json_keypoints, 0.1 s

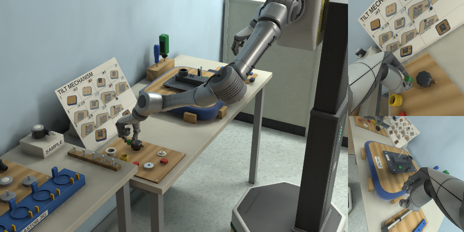R 404 -258 180, 1 0 -100, 76 65 0, 26, tips 15 29 134, 26 71 135, 6 72 135, -11 43 71. L 554 574 63, 0 0 -100, -100 -9 0, 7, tips 16 -34 134, 17 -67 136, 7 -47 72, -11 -45 63. Base. Camera -458 1999 1116, 43 -77 -48, -87 -49 0
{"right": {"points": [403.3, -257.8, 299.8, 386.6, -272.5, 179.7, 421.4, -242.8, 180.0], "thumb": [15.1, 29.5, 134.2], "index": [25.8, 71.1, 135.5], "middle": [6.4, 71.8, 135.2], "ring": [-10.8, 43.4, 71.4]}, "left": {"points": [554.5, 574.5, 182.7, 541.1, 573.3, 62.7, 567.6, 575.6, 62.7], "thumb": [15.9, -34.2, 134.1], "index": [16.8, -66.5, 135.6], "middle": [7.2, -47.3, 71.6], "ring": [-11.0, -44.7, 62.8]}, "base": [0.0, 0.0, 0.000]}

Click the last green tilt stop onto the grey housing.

{"right": {"points": [403.1, -258.0, 299.9, 386.6, -272.7, 179.7, 421.3, -243.1, 180.0], "thumb": [14.9, 29.9, 134.3], "index": [25.8, 71.3, 135.5], "middle": [6.4, 71.2, 135.3], "ring": [-10.8, 43.4, 71.8]}, "left": {"points": [551.6, 527.3, 202.4, 541.4, 526.5, 82.4, 561.3, 527.6, 82.4], "thumb": [17.6, -50.9, 128.5], "index": [19.7, -50.1, 129.3], "middle": [7.2, -47.8, 68.6], "ring": [-11.0, -45.4, 60.8]}, "base": [0.1, 0.1, 0.000]}
